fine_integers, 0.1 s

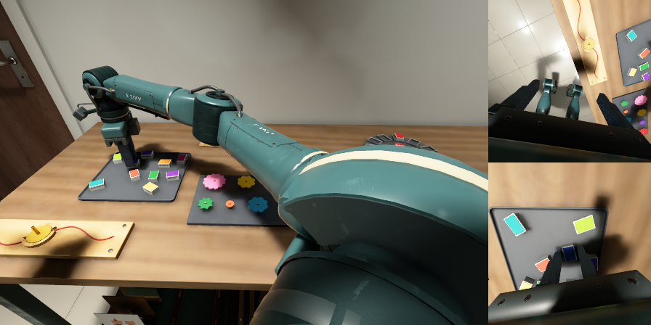R 634 -288 31, -1 1 -100, 75 -66 -1, 31. L 462 4 225, 0 0 -100, 0 -100 0, 110. Base. Head -54 37. Camera 81 -70 393, 47 -65 -60, -81 -59 0
63355,-28846,3110,-28518,-12796,-10,3126,46208,428,22476,31412,10,-1,11000,0,0,0,-9412,6444

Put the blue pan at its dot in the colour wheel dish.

63354,-28845,2510,-28529,-12781,-16,3126,46204,420,22482,31413,13,5,11000,6,20,-1,-9409,6444
